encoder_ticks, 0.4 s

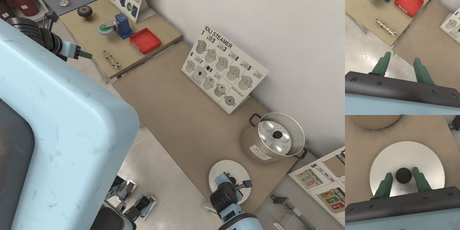R joints 63 75 -91 119 -161 59 93, 406 -419 46, 54 -22 -81, -36 -93 1, 48. L joints 68 73 -36 131 -114 94 57, 433 372 349, 56 9 -82, 17 -99 0, 55. Torso joints 502. Base. Camera 207 -203 852, 36 22 -91, 55 -83 2
2764,2899,1011,3400,221,2716,3107,48,2822,2881,1633,3535,750,3120,2697,55,502,0,0,2048

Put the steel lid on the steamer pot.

2761,2895,1011,3393,219,2712,3108,26,2823,2881,1633,3534,750,3120,2697,55,502,0,0,2048
